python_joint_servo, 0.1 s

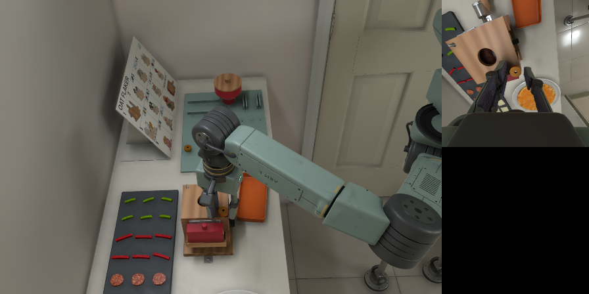R joints -54 112 78 95 67 99 -106, 721 17 910, 0 0 -100, -87 49 0, 34. Torso joints 529. Camera 781 599 1728, -8 -68 -73, -98 17 -5
arm.servo_j([-0.938, 1.948, 1.366, 1.665, 1.174, 1.724, -1.857])
arm.gripper.move(0.034)
torso.move(0.529)

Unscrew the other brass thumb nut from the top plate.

arm.servo_j([-0.922, 1.879, 1.310, 1.667, 1.233, 1.786, -1.341])
arm.gripper.move(0.036)
torso.move(0.530)
